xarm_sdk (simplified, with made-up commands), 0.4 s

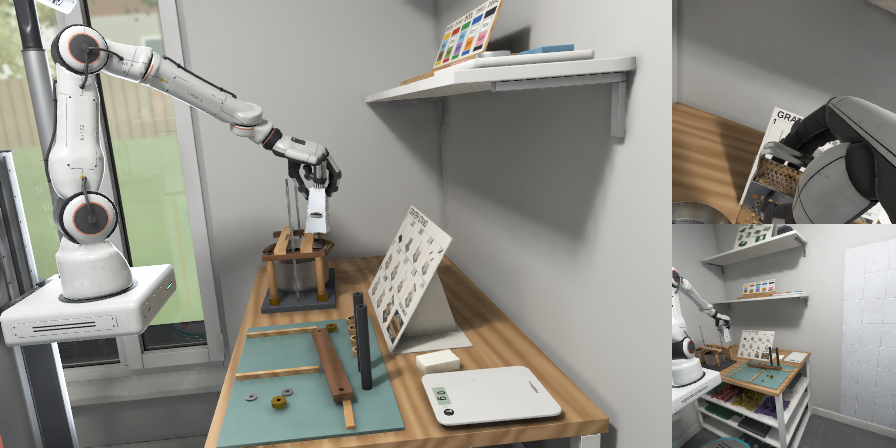R 590 310 337, 18 25 -95, 98 -12 15, 42, tips 22 32 176, 34 96 178, 9 94 178, -14 61 79, -31 59 72. Base. Camera 589 -1141 554, 3 98 -21, 100 -5 -8
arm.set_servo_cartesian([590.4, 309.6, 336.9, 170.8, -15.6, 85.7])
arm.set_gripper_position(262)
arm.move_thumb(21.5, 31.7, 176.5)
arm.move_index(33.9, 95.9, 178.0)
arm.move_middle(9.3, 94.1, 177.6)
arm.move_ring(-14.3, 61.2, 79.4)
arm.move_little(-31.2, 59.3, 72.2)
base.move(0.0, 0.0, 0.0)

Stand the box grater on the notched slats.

arm.set_servo_cartesian([535.4, 378.7, 337.0, 167.4, -20.0, 90.9])
arm.set_gripper_position(172)
arm.move_thumb(25.9, 68.2, 165.6)
arm.move_index(31.5, 78.4, 172.6)
arm.move_middle(8.5, 78.6, 172.1)
arm.move_ring(-14.5, 61.6, 78.8)
arm.move_little(-30.6, 59.2, 72.3)
base.move(-0.1, 0.1, 0.0)
